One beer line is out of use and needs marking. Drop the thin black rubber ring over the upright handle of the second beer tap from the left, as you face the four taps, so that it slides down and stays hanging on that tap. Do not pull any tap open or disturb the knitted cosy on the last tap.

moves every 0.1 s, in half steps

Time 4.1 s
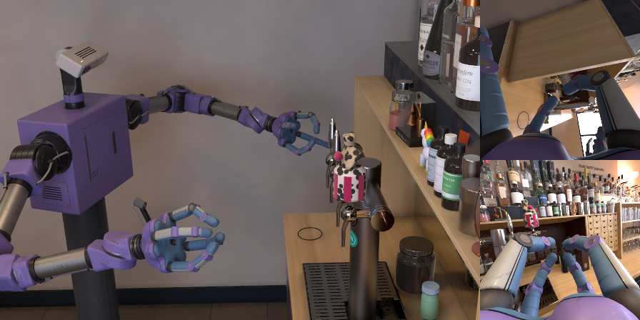C521 R480663562585468458497577436028t500474678i522500677m500522677r478500677 L563690793578508438538416538020t500521662i646500658m500481662r354500658

R506526575523504500500t500507497i491500496m500491496r509500496 L491538474486474518500t500499500i500500499m500499500r500500499
R510520570522502503500t500499501i505500502m500505502r495500502 L491536474487474520500i501500499r499500499
R512514566521498504500 L491534474490474520500
R513510565520496507500 L489530476493476520500
R516508565521496512500 L492530476492478523500
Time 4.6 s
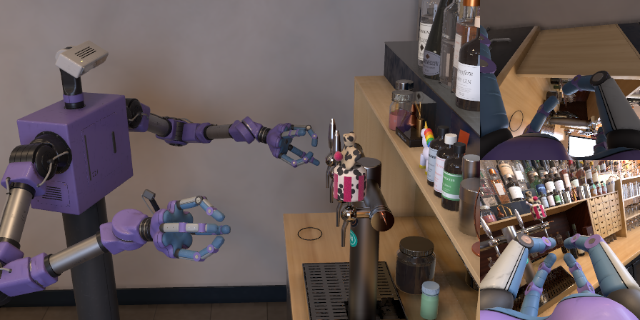C521 R483668580585480452493588452031t500475678i525500678m500525678r475500678 L561700787588518456542428555020t500520663i646500657m500480663r354500657

R520508567521494514500 L493530478494480525500
R526506568520492517500 L495528476495480526500
R530504570522490519500 L495526476498480527500
R535502574523488520500 L497526472499482528500
R535500574522486523500 L497526472497482530500
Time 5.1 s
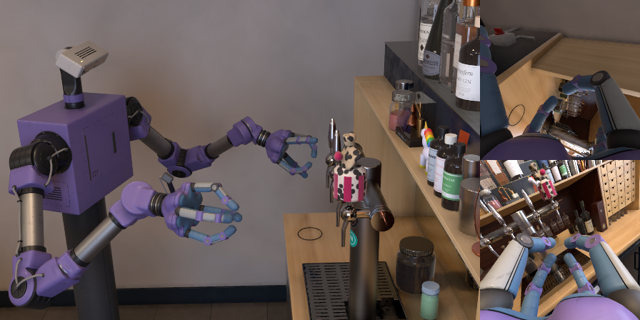C521 R490670599590504457482593469031t500474678i525500679m500525679r474500678 L559708781588538470547441566020t500520663i646500657m500480663r354500657

R537498572521484524500 L498526471497482532500
R540498570518482524500 L499528468498482534500
R542498566518482524500 L499528466499484536500
R542496566518482524500 L499528466500484537500
R543494568516482525500 L501528464500484537500
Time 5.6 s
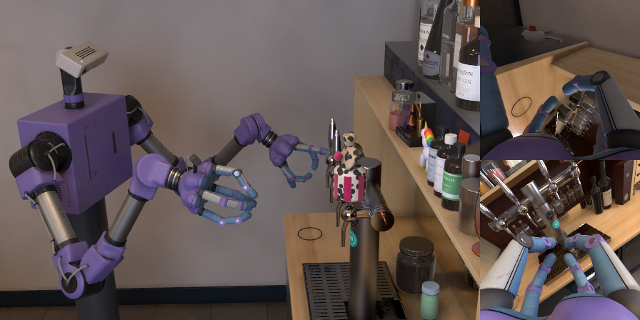C521 R501670618592529474466592480031t500474678i525500679m500526679r474500678 L558716773576563482552459574020t500520663i646500657m500480663r354500657

R544494569516482528500 L501528462502484536500
R544492569516480528500 L501528462502484536500
R545492571516480528500 L503530460503484538500
R546492568515482526500 L502532459503484538500
R547490570515482526500 L503536458502484536500
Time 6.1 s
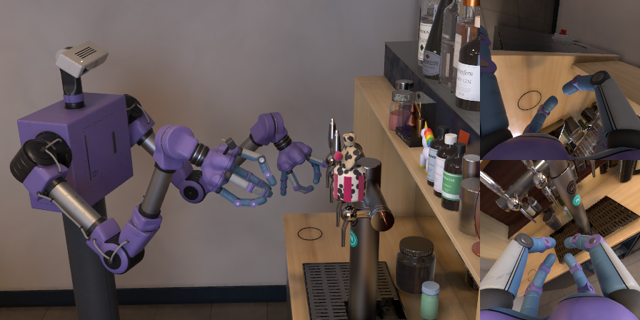C521 R513669637585553494447583484031t500474678i525500679m500526679r474500678 L558725762553585492552475582020t500520663i646500657m500480663r354500657

R545490571513482528500 L503538458502484536500
R547490573513482528500 L502540456502484536500
R547490573513482528500 L504544455502484536500
R544490572512482529500 L505550456502484536500
R543490571512482529500 L505554456501484534500
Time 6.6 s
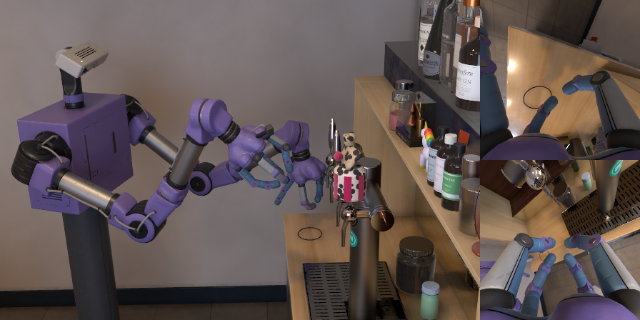C521 R524667657568572514430569483031t500474678i525500679m500526679r474500678 L558737751522597500545490589020t500520663i646500657m500480663r354500657

R538492564511484524500 L503554460498484531500
R532492556511486522500 L501552464499486528500
R523494545508490517500 L501544474497490522500
R516494535505492514500 L500534483498492517500
R508496521503496508500 L498520491499494508500
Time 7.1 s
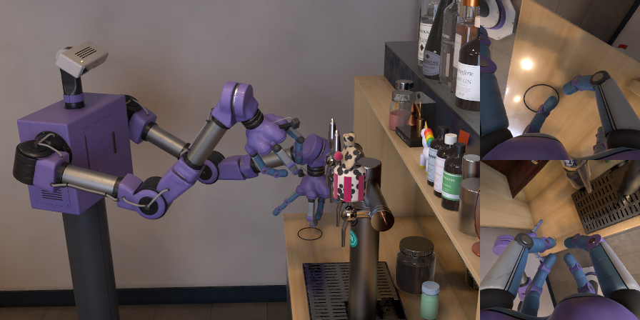C521 R531666670552581526421557480031t500474678i525500679m500525679r474500678 L557749743500600501536499593020t500520663i646500657m500480663r354500657

R503498508
hold
L500500500
hold
R500500500 L498500497
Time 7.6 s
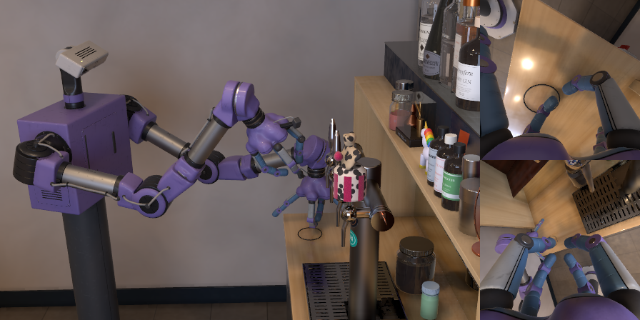C521 R531666670552581526421557480031t500474678i525500679m500526679r474500678 L557749743500600500536500593020t500520663i646500657m500480663r354500657

L490498493498500501500
L486496491
L487496492
L491498494500502500500
hold
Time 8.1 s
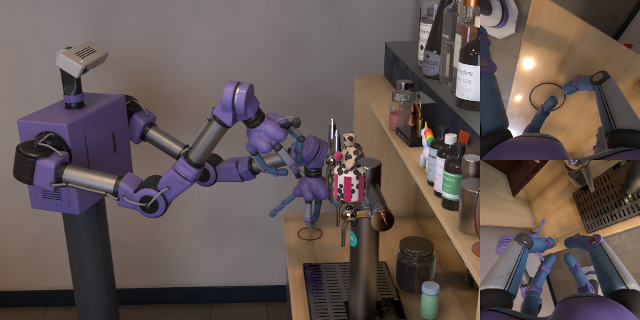C521 R531666671552581526421557480031t500474678i525500679m500525679r474500678 L555749741500600500536500593020t500520663i646500657m500480663r354500657

hold
hold
L500502500
L500508500
L498512501500498500500
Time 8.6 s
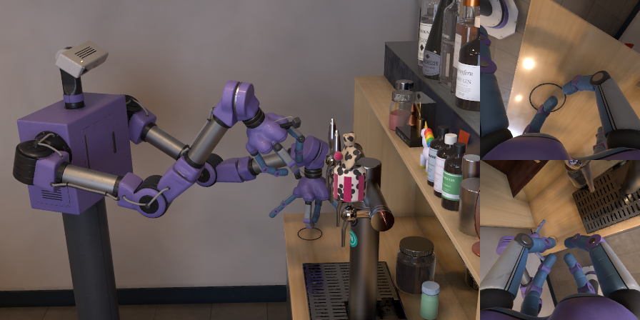C521 R531666671552581526421557480031t500474678i525500679m500525679r474500678 L554750741500600500536500593020t500520663i646500657m500480663r354500657

L498512501
L498510501
L500512500
L500512500
L500512500
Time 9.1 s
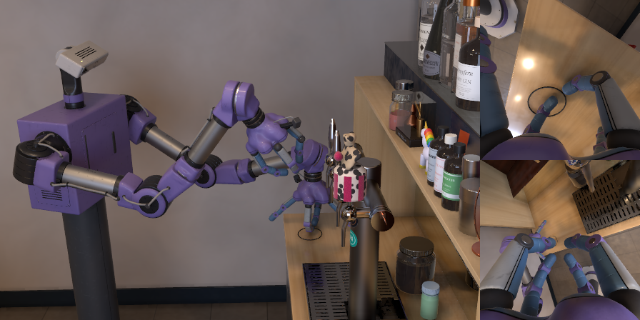C521 R531666671552581526421557480031t500474678i525500679m500525679r474500678 L554753741500600500536500593020t500520663i646500657m500480663r354500657

L500512500
L500512500
L500500500
Lm500500501
Lt500500501
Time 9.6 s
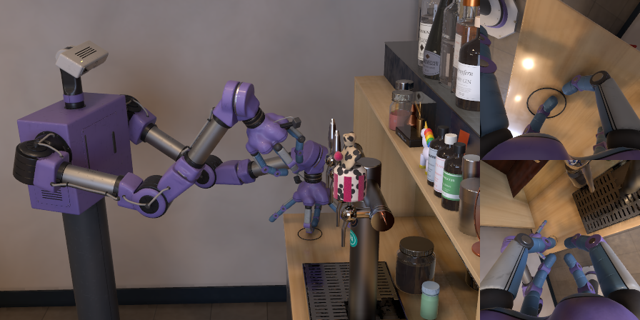C521 R531666671552581526421557480031t500474678i525500679m500525679r474500678 L554753741500600500536500593020t500520662i646500657m500480663r354500657

hold
hold
hold
Lt500497500m500504500
Lt500495500m500505500
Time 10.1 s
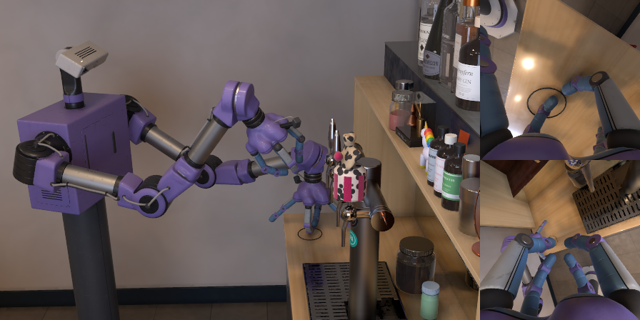C521 R531666671552581526421557480031t500474678i525500679m500525679r474500678 L554753741500600500536500593016t500518663i646500657m500482663r354500657

Lt500495500m500505500
Lt500495500m500505500
Lt500495500m500505500
Lt500495500m500505500
Lt500495500m500505500
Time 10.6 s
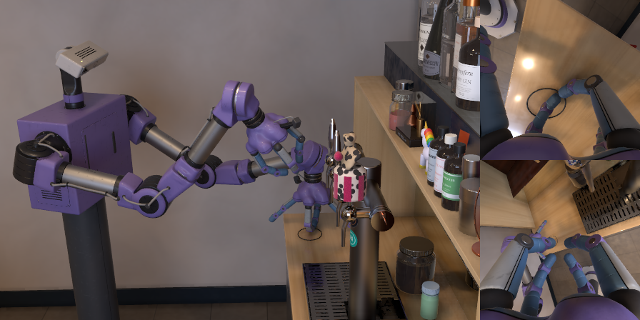C521 R531666671552581526421557480031t500474678i525500679m500525679r474500678 L554753741500600500536500593000t500509663i646500657m500490663r354500657

Lt500496500m500505500
Lt500499499i499500501m500502498r501500501
Lt500498497i494500505m500505496r506500505
Li493500506r507500506
Lt500497498i492500506r508500506
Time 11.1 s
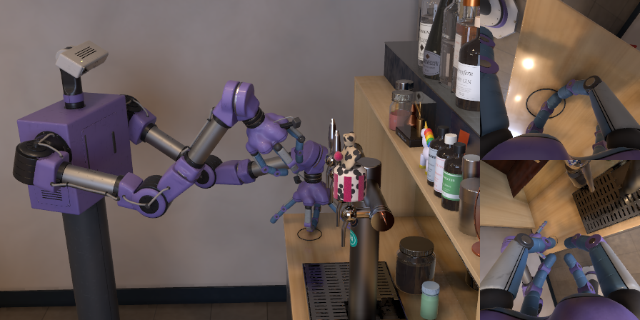C521 R531666671552581526421557480031t500474678i525500679m500526679r474500678 L554754741500600500536500593000t500508662i642500661m500492662r358500661

L500502500t500496498i492500506m500506496r508500506
Li492500506r508500506
Li492500505r508500505
L500502500501500502500i492500505r508500505
Li492500505r508500505
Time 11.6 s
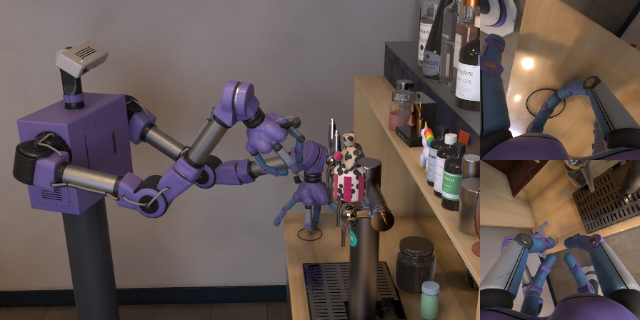C521 R531666671552581526421557480031t500474678i525500679m500525679r474500678 L554753741501600499536500593000t500508663i628500670m500491663r366500666

L498504501i492500505r508500505
Li491500505r508500505
hold
Li495500502r508500505
Li496500502
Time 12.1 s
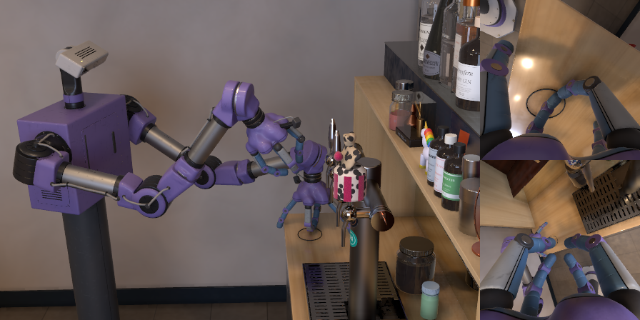C521 R531666671552581526421557480031t500474678i525500679m500525679r474500678 L554753741501600499536500593000t500508663i618500676m500491663r367500667

L499488498
L498466497
L498440484498500504500r508500505
L497422470494500502500r509500504
L497416452488502501500r508500504
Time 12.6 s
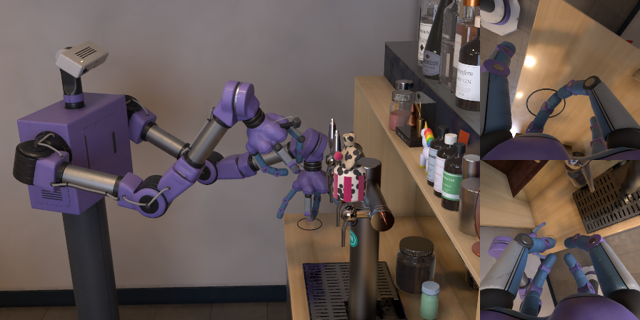C521 R531666671552581526421557480031t500474678i525500679m500525679r474500678 L554740737500600496536503593000t500508663i616500677m500491663r379500674

L495422436482504503500r507500504
L493426430478504504500
L492426429475504504500
L492424429471504502500
L493424428470502503500
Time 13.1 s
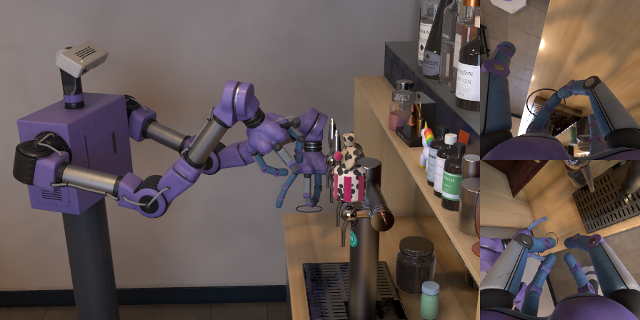C521 R531666671552581526421557480031t500474678i525500679m500525679r474500678 L552720717498597475539524589000t500508663i616500677m500491663r384500677

L493426430470502503500
L493428430470504503500
L493428430470504503500
L495426429472504503500
L494432435477504502500
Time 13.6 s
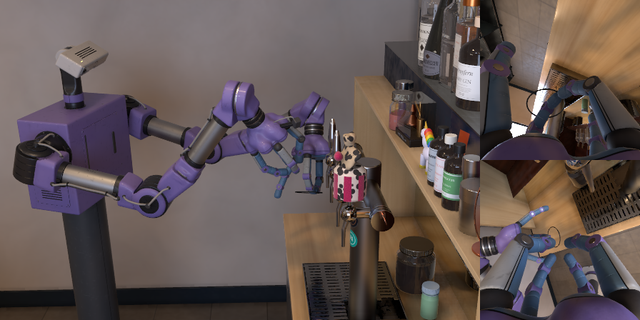C521 R531666671552581526421557480031t500474678i525500679m500525679r474500678 L550700698493588452541546579000t500508663i616500677m500491663r384500677

L494440442480502500500
L495454454484500499500
L498464464488500501500
L499478478
L500492493497500500500
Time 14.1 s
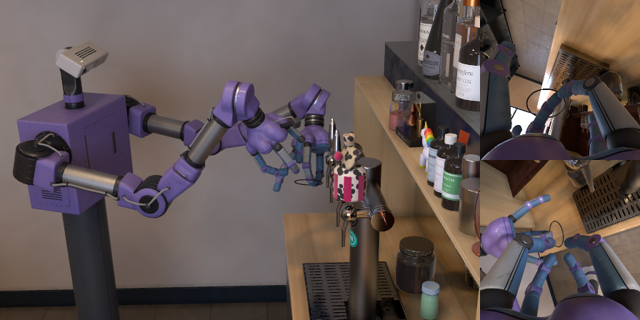C521 R531666671552581526421557480031t500474678i525500679m500525679r474500678 L549690688492582444541554574000t500508663i616500677m500491663r384500677

hold
hold
R505512496504498499500
R511522494510496500500
R514530492516496501500
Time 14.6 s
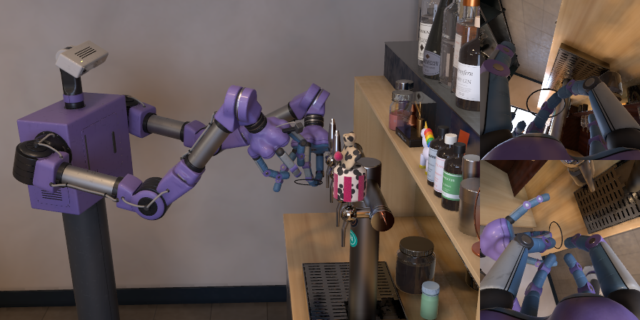C521 R532669670551580531421558481031t500474678i525500679m500525679r474500678 L549690688493582443541554573000t500508663i616500677m500491663r384500677

R515532494517496500500 L500500500
R517534500512498499500
R520532507507498500500t500504500i496500500m500496500r504500500
R518526511
R513520508t500504500i495500500m500495500r505500500
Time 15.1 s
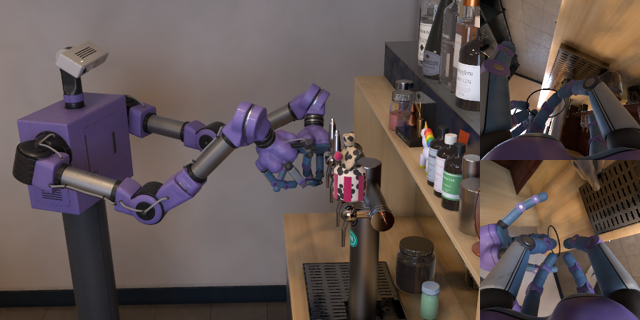C521 R537677671550577538421559484025t500478679i522500679m500522679r477500679 L549690688493582443541554573000t500508663i616500677m500491663r384500677

R506512505t500504500i495500500m500495500r505500500
Rt500504500i495500500m500495500r505500500
Rt500504500i495500500m500495500r505500500
Rt500504500i495500500m500495500r505500500
Rt500504500i495500500m500495500r505500500
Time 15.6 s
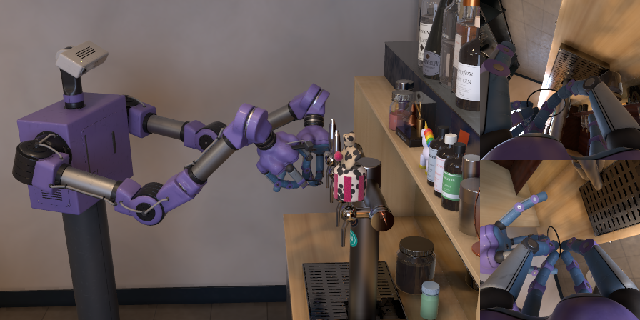C521 R537678672551577538421559484012t500484679i516500679m500516679r484500679 L549690688493582443541554573000t500508663i616500677m500491663r384500677

Rt500504501i494500500m500494500r506500500
Rt500505500i499500499m500497499r501500499
Rt500502498i495500497m500496497r505500497
Rt500504496i490500494m499492494r509501494
Rt500506495i486499492m499487493r513501493
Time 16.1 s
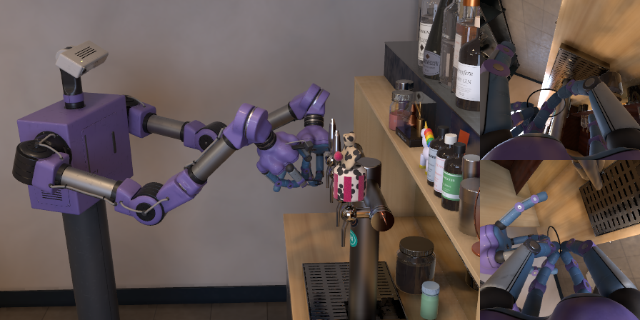C521 R537678672551577538421559484007t500486678i514501679m500513678r487499678 L549690688493582443541554573000t500508663i616500677m500491663r384500677

Rt500505497i490499494m500491495r509501495
Rt500501500i498500499m500498499r502501499
Rt500498501i503500501m500502501r498501501
Rt500496501i504500501m500504501r495501501
Rt500495500i506500500m500506500r494500500
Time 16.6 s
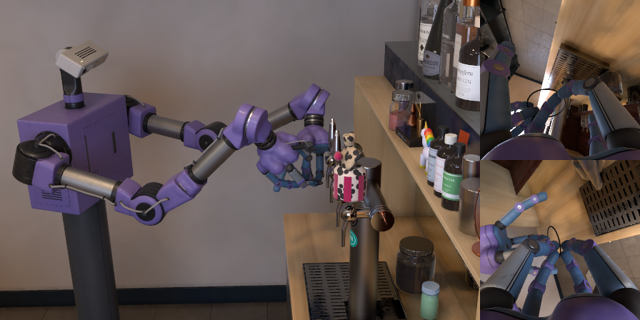C521 R537678672551577538421559484012t500483679i517501680m501515679r484499679 L549690688493582443541554573000t500508663i616500677m500491663r384500677

Rt500496500
Rm499504500r497500500
Ri501499500r499501500
hold
R501502502
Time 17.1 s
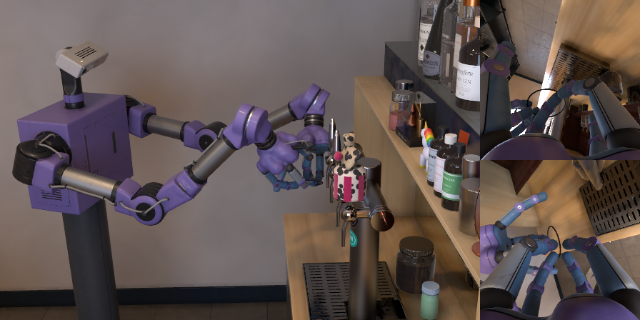C521 R537678672551577538421559484020t500481679i521500679m500520679r481500679 L549690688493582443541554573000t500508663i616500677m500491663r384500677

Rt500505500i494500500m500495500r505500500
R501502502
Rt500505500i494500499m500494500r505500500
Rt500505500i493500499m500494500r505500500
Rt500505500i498500499m500494500r501500500
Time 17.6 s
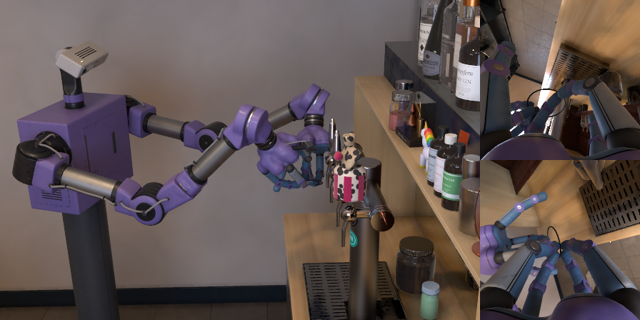C521 R538678672551577538421559484008t500487680i515500680m500515680r485500680 L549690688493582443541554573000t500508663i616500677m500491663r384500677

Rt500502498i495500497m500496497r504500497
Rt500504496i490499494m500491493r509501494
Rt500507494i486499492m499488491r513501492
Ri488499494m499489494r511501494
Ri489499494
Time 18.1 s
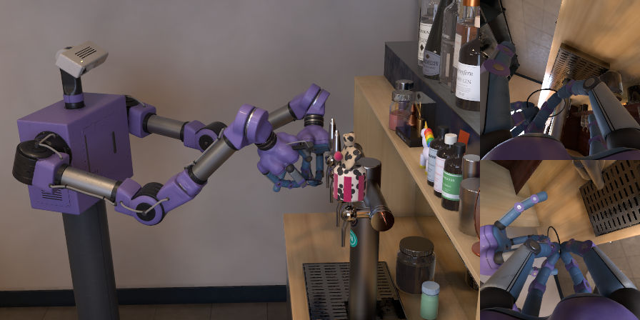C521 R538678672551577538421559484005t500488678i513500678m501512678r487499678 L549690688493582443541554573000t500508663i616500677m500491663r384500677

Rt500506497r510502495
hold
hold
Lt500499499m500503498
Lt500501500m500501500
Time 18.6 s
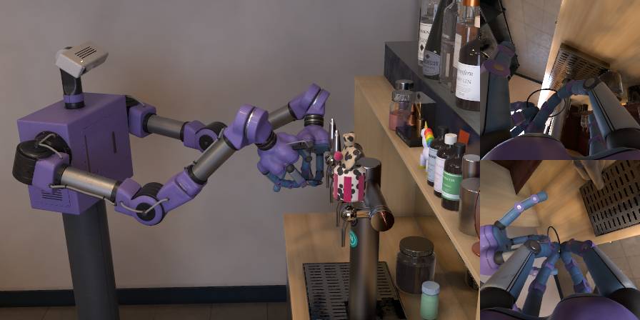C521 R538678672551577538421559484005t500487678i513500678m501512678r487499678 L549690688493582443541554573000t500508663i616500677m500491663r384500677

Lt500502500m500498500
Lt500504500m500495500
Lt500508500i509500496m500492499r491500496
Ri489498494m498490494r510503495 Li517500491r483500491
Li517500490m500496500r483500490
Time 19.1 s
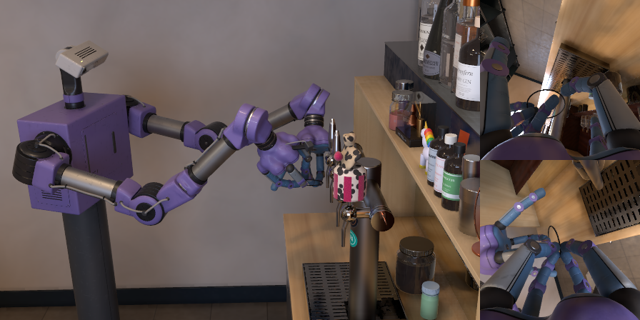C521 R538678672551577538421559484005t500488678i513500678m501512678r487499678 L549690688493582443541554573013t500516663i628500671m500484663r372500672

Li514500491r486500491
L501500502t500506500i512500491m500494500r488500491
Lt500506500i510500491r490500491
L503492510500500497500i508500493r495500495
L502478523503498490500r495500496
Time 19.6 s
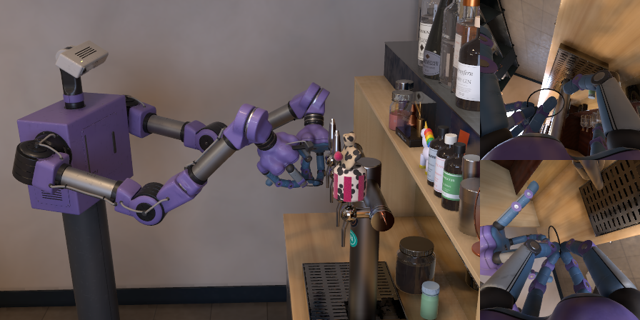C521 R538678672551577538421559484005t500488678i513500678m501512678r487499678 L549689689494582444542553574025t500522663i644500659m500478663r361500663

R498490497500502500500 L505468541507496482500r494500494
R493472490502508499500 L509464556509496476500
R486448481503514498500i490497494m497490494r510503494 L513468565510496470500
R480428473506520498500 L514478569510496467500r497500497
R476410468508524497500 L514486572512494466500r497500498
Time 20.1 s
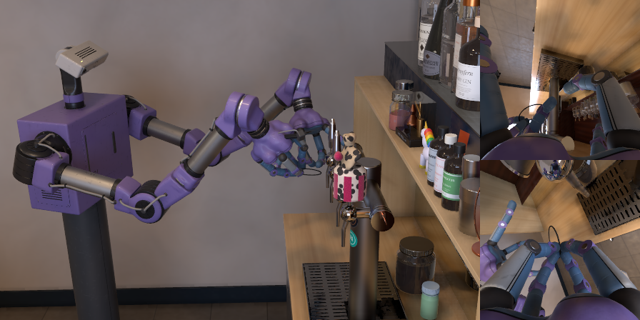C521 R535666667556575534421561496005t500488678i513500678m501512678r487499678 L553681706518585450550535579025t500522663i646500657m500477663r360500663

R472402463508526497500 L515488574513494468500
R471398462509526496500 L516488575513494470500r495500496
R472398459509528496500 L517490572511496474500r496500496
R473400458509528496500 L517490562508498481500
R475400456511530494500 L513492550r497500497
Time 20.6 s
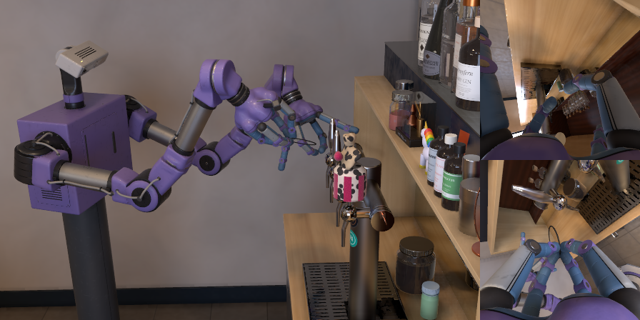C521 R528641657566571526425563518005t500488678i513500678m501512678r487499678 L557678723539582458553517583025t500522663i646500657m500477663r357500661

R479402451511532494500 L510494533
R482402449511532494500 L505498514500498500500
R491408447511534492500
R502418449511536492500 L499502498500500500500
R520436450512536493500i490497494m496491494r510504494
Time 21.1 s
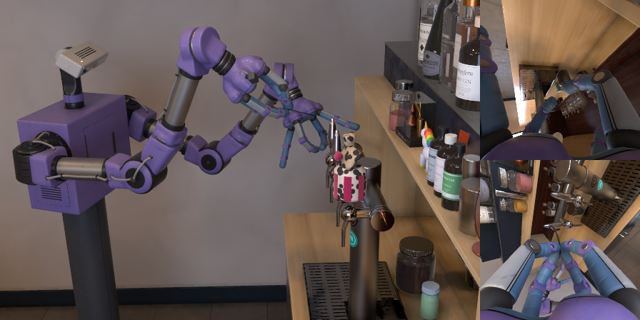C521 R526614642576564510440563549005t500488678i513500678m501512678r487499678 L559678727540582459552516583025t500522663i646500658m500477663r356500660

R539452451512536493500
R551470452512538493500
R561486455511538494500
R562500459508534494500
R558510464506530495500
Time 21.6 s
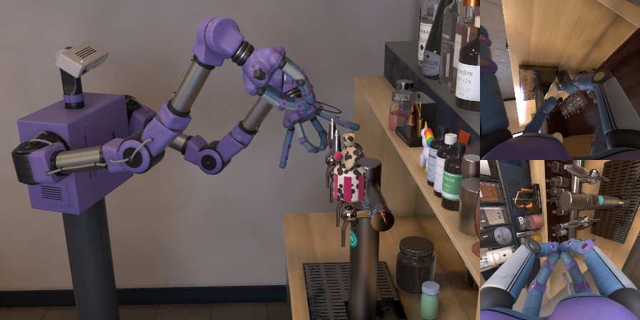C521 R540609629578562493461558571005t500488678i513500678m500512677r487499678 L559678727540582459552516584025t500522663i646500658m500477663r356500660

R547516473505524496500
R536518481503518498500
R525516486503512498500
hold
R503504498499502498500
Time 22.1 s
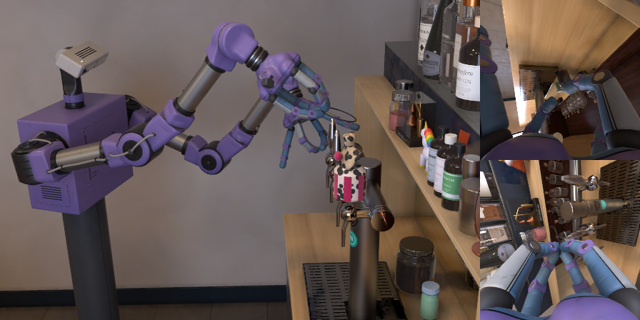C521 R546612625577562486470555578005t500488678i513500678m500512677r487499678 L559678727540582459553516583025t500522663i646500658m500477663r356500660

R500502500
hold
R498510501
R493526500
R490548500t500507496i491496495m495491495r510504494
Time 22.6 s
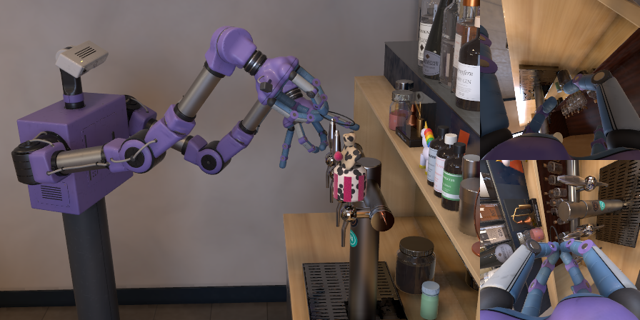C521 R545616625578561485471556577005t500488678i513500678m500512677r487499678 L559678727540582459553517583025t500522663i646500658m500477663r356500660

R493562498
R497568500
R499564498
R500554500
R500540500
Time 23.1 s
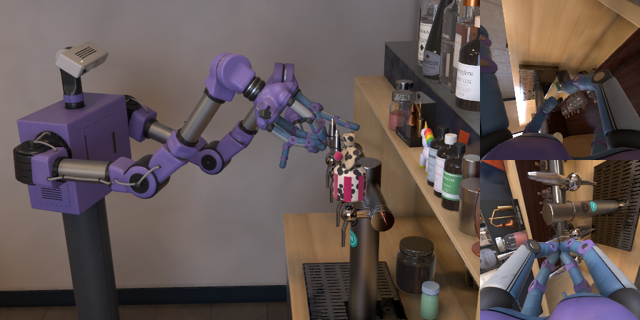C521 R545631625578561485471556577005t500488678i513500678m500513678r487499678 L559678727540582459553517583025t500522663i646500658m500477663r356500660

R500526500t500503498i495498498m498495498r505502497
R498512501t500499500i499500500m500499500r501500500
R497502500t500498500i502500500m500502500r498500500
R496500501t500496500i504500499m500504499r496500500
R494500499t500490500i511499500m499511500r489501500
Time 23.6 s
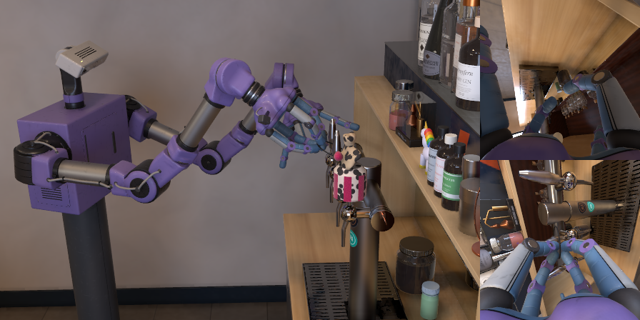C521 R544634625578561485470556577012t500484678i516500678m501516677r484499678 L559678727540582459553517583025t500522663i646500658m500477663r356500660

R494500502t500480500i526499499m499525500r475501500
R492498503t500478501i523500501m499523501r478501501
R491500502i515500501m500515501
R493502500
hold
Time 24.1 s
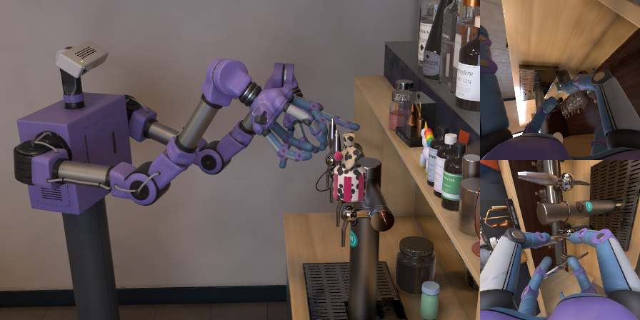C521 R542634625578561485470556577059t500460679i539500679m500539678r461500679 L558678727540582459553517583025t500522663i646500658m500477663r356500660

hold
hold
hold
hold
R487500502t500495500i505500500m500506500r495500500
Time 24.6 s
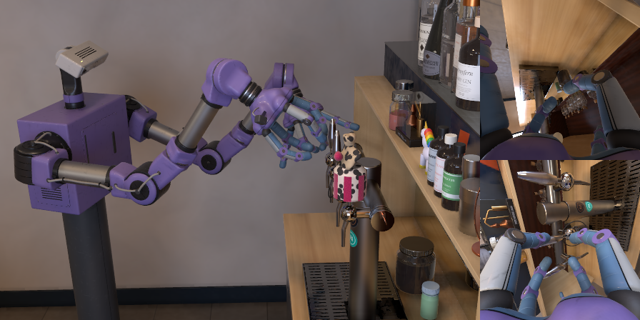C521 R542634625578561485470556577060t500460679i540500679m500539679r460500679 L559678727540582459553517583025t500522663i646500658m500477663r356500660

R474500505
R462500506
R452500509
R441502511
R432504513
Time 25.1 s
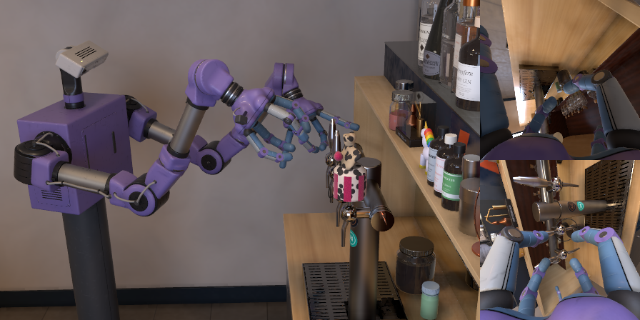C521 R529634628578561485471557577070t500455679i544500679m500545679r456500679 L559678727540582459553517583025t500522663i646500658m500477663r356500660

R432506513
R437508512
R446508511502500503500
R454508509
R463506508
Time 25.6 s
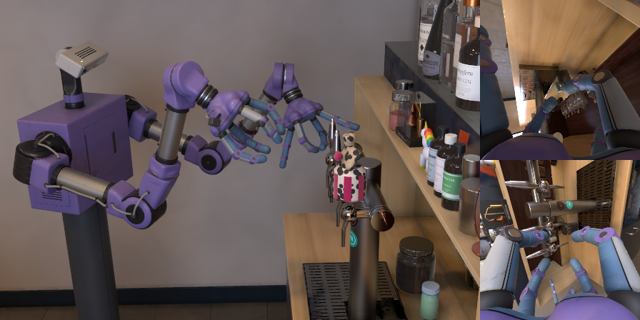C521 R514636631578561485471556578070t500455679i544500679m500545679r456500679 L559678727540582459553517583025t500522663i646500658m500477663r356500660

R471504504
R484502502
hold
hold
hold
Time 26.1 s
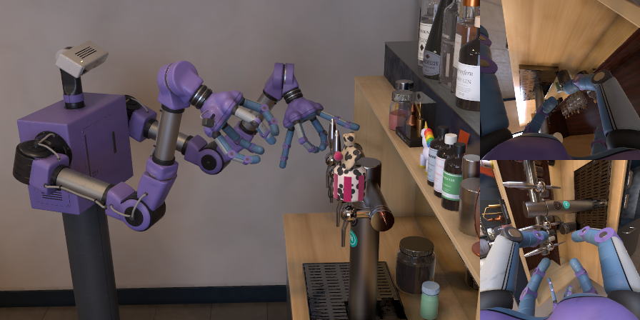C521 R511636631577561485471556578070t500455679i544500679m500545679r456500679 L559678727540582459553517583025t500522663i646500658m500477663r356500660

hold
hold
hold
hold
hold
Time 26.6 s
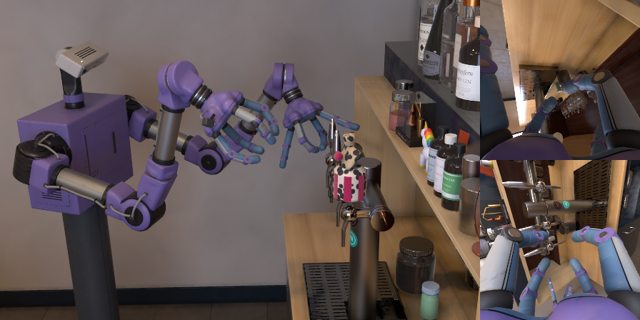C521 R511636631577562485470556578070t500455679i544500679m500545679r456500679 L559678727540582459553517583025t500522663i646500657m500477663r356500660

hold
hold
hold
hold
hold
